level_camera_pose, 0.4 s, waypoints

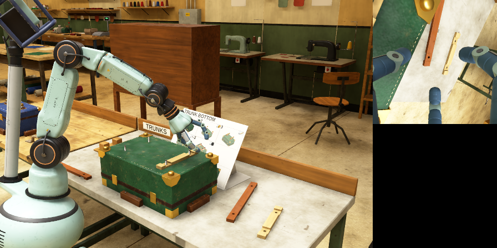R 39 519 1351, 61 79 3, 64 -47 -61, 69, tips 0 -42 146, 37 21 147, -37 21 146. Base. Camera 774, 0 31 95, 100 1 0
R510630588561579503564453439069t500500500i500500500m500500500 B500500500

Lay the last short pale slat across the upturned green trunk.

R510630588561580503564453439068i500501500 B505476500
